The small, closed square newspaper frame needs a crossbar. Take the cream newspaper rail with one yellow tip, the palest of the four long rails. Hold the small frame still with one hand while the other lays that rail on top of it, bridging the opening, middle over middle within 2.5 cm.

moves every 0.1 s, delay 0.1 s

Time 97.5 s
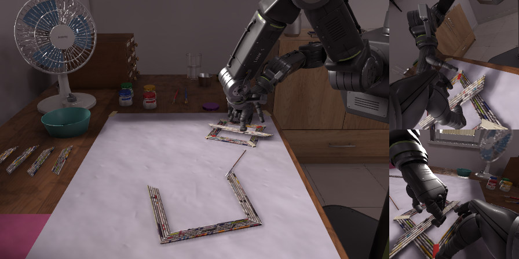C525 R541607504493583445401499511081t513490603i518589604m503590605r489590602l476588586e614575586 L539606488501600500465500406024t513486590i514435592m505464563r492466555l482467550e564501443

R502478500 L484476494507493519500
R509469504500500499500r500502500e500474507 L479477492507493520500
R521461510r501504499e507461518 L474479491507493520500
R534460517r502504499e516449528 L468481490507494519500e513505480
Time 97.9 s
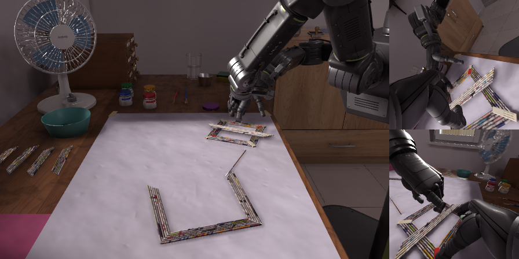C525 R543599504494583444401500511081t513490603i518589604m503590605r486586604l476588586e615567588 L532597486478597507473501404024t513486590i514435592m505464563r492466555l482467550e575500433

R544464521r502503499e524456533 L463483489507494518500e510514474
R545472522r502502499e528470533 L463485489506494516500
R539480519 L469488491505495513500
R527488513 L478492494503497509500
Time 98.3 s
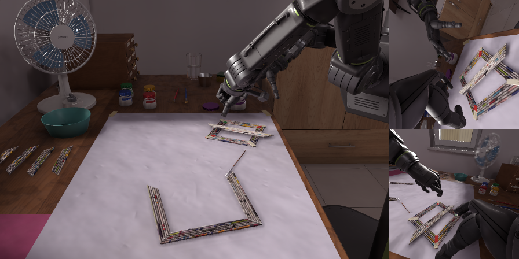C525 R556587512493583444401500512081t513489603i518589604m503590605r489590602l476588586e623555599 L518591482458590513479504402024t513486590i514435592m505464563r492466555l482467550e578505425

L489496497502498505500
R506498502
hold
hold
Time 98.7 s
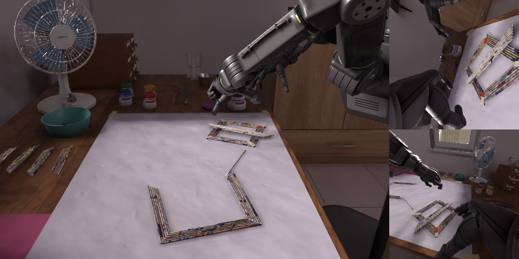C525 R561585514494583444401500511081t513489603i518589604m503590605r489590602l476588586e625555601 L514590481452587514481505402024t513486590i514435592m505464563r492466555l482467550e578507423

hold
hold
hold
hold
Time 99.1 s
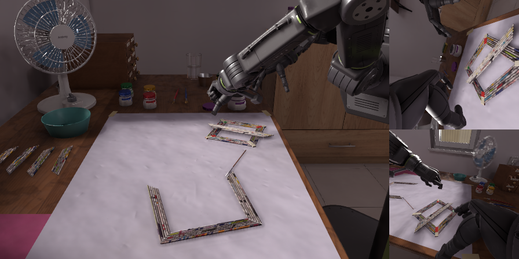C525 R561585514494583444401500511081t513489603i518589604m503590605r489590602l476588586e626555601 L514590481452587514481505402024t513486590i514435592m505464563r492466555l482467550e578507423

hold
hold
hold
hold
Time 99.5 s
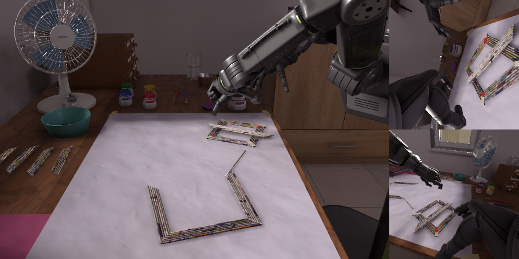C525 R561585514494583444401500511081t513489603i518589604m503590605r489590602l476588586e625555601 L514590481452587514481505402024t513486590i514435592m505464563r492466555l482467550e578507423

done
